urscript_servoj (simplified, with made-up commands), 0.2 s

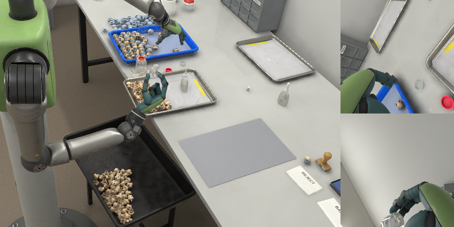R joints -6 -8 -16 96 150 -44 -15, 460 2 315, 0 50 87, 100 2 -1, 24, tips 15 26 125, 24 65 125, 6 66 126, -10 43 56, -22 42 51. L joints 93 55 -120 77 58 -43 42, 642 477 151, -8 31 -95, -100 -7 6, 96, tips 15 13 123, 24 -106 124, 6 -107 125, -10 -40 66, -21 -39 59. Camera 161 -1213 1233, 22 72 -65, 97 -22 8
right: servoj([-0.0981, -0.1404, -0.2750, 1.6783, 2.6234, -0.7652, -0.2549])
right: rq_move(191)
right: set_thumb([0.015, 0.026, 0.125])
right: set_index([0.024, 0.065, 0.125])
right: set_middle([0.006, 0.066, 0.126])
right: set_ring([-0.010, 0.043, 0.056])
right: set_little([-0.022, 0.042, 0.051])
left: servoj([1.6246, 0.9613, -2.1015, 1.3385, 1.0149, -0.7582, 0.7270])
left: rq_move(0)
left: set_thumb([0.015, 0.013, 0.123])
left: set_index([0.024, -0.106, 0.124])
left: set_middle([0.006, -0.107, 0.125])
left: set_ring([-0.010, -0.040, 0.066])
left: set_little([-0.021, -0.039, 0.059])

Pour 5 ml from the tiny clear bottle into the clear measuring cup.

right: rq_move(231)
right: set_thumb([0.016, 0.044, 0.120])
right: set_index([0.023, 0.057, 0.123])
right: set_middle([0.006, 0.056, 0.122])
right: set_ring([-0.010, 0.042, 0.056])
right: set_little([-0.021, 0.042, 0.051])
left: servoj([1.6014, 0.9544, -2.0857, 1.3121, 1.0136, -0.7440, 0.7801])
left: rq_move(22)
left: set_thumb([0.015, 0.001, 0.124])
left: set_index([0.024, -0.097, 0.126])
left: set_middle([0.006, -0.097, 0.125])
